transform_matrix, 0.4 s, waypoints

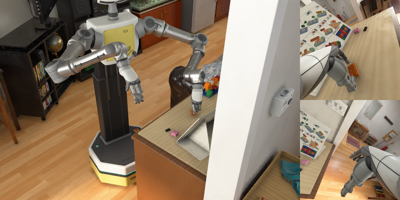R 660 -200 357, 0 0 -100, 100 0 0, 104, tips 9 -10 133, 25 112 135, 7 113 135, -11 113 131. L 607 255 29, 0 0 -100, -81 58 0, 30, tips 14 -19 122, 16 -82 124, 7 -47 81, -11 -44 71. Base. Camera 1773 -792 1187, -70 43 -57, 53 85 -2
right matrix: 0.000 1.000 -0.002 0.660 1.000 0.000 0.000 -0.200 0.000 -0.002 -1.000 0.357; gripper: 0.104; thumb: 0.009 -0.010 0.133; index: 0.025 0.112 0.135; middle: 0.007 0.113 0.135; ring: -0.011 0.113 0.131
left matrix: -0.582 -0.813 -0.002 0.607 -0.813 0.582 -0.002 0.255 0.003 0.000 -1.000 0.029; gripper: 0.030; thumb: 0.014 -0.019 0.122; index: 0.016 -0.082 0.124; middle: 0.007 -0.047 0.081; ring: -0.011 -0.044 0.071
base: 0.000 0.000 0.000

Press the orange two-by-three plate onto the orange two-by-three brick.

right matrix: -0.001 1.000 -0.002 0.660 1.000 0.001 -0.001 -0.200 -0.001 -0.002 -1.000 0.357
left matrix: -0.582 -0.813 0.001 0.606 -0.813 0.582 -0.002 0.254 0.001 -0.002 -1.000 0.022; gripper: 0.029; thumb: 0.014 -0.020 0.122; index: 0.016 -0.081 0.124; middle: 0.007 -0.046 0.080; ring: -0.011 -0.044 0.070
